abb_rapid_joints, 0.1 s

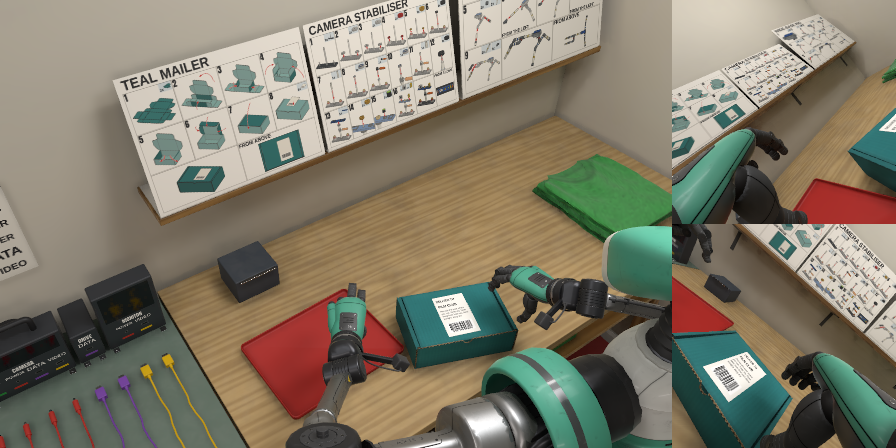R joints 26 41 -53 139 0 -79 54, 402 -46 987, 33 8 -94, 91 23 34, 74, tips 15 2 124, 21 91 125, 4 91 125, -12 92 122, -27 93 108. L joints -3 101 -26 123 -75 -20 159, 476 285 1010, 56 -26 -78, -71 34 -62, 74, tips 15 -2 124, 24 -91 125, 6 -91 125, -10 -40 66, -21 -39 60. Torso joints 321. Base. Camera -298 624 2019, 70 -27 -66, -38 -93 -2
T_ROB_R: MoveAbsJ [26.0,40.5,-52.7,139.2,-0.4,-78.6,54.3], vmax, fine, tool0;
T_ROB_R: g_MoveTo 74.1;
T_ROB_R: Set_thumb [14.9,2.1,124.2];
T_ROB_R: Set_index [21.0,91.4,125.2];
T_ROB_R: Set_middle [3.9,90.9,125.2];
T_ROB_R: Set_ring [-12.5,91.9,121.9];
T_ROB_R: Set_little [-27.1,92.9,107.5];
T_ROB_L: MoveAbsJ [-3.1,100.6,-26.4,122.7,-75.0,-19.9,158.9], vmax, fine, tool0;
T_ROB_L: g_MoveTo 73.9;
T_ROB_L: Set_thumb [14.7,-2.3,124.1];
T_ROB_L: Set_index [23.5,-90.9,125.4];
T_ROB_L: Set_middle [6.4,-91.5,125.2];
T_ROB_L: Set_ring [-9.8,-40.0,66.0];
T_ROB_L: Set_little [-21.0,-38.8,59.6];
Set_torso [321.3];
Set_base [0.0,0.0,0.0];

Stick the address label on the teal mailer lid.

T_ROB_R: MoveAbsJ [26.3,52.6,-42.8,139.1,16.1,-68.9,50.2], vmax, fine, tool0;
T_ROB_R: g_MoveTo 74.4;
T_ROB_R: Set_thumb [15.0,1.3,124.1];
T_ROB_R: Set_index [20.9,92.0,125.1];
T_ROB_R: Set_middle [3.9,91.4,125.2];
T_ROB_R: Set_ring [-12.5,92.6,121.8];
T_ROB_R: Set_little [-27.1,93.2,107.4];
T_ROB_L: MoveAbsJ [-2.9,101.1,-26.6,122.9,-74.9,-20.1,159.2], vmax, fine, tool0;
T_ROB_L: g_MoveTo 74.8;
T_ROB_L: Set_thumb [14.8,-1.7,124.1];
T_ROB_L: Set_index [23.5,-91.2,125.3];
T_ROB_L: Set_middle [6.4,-92.1,125.2];
T_ROB_L: Set_ring [-9.8,-40.0,65.4];
T_ROB_L: Set_little [-20.8,-38.8,59.6];
Set_torso [319.8];
Set_base [0.2,0.0,0.0];
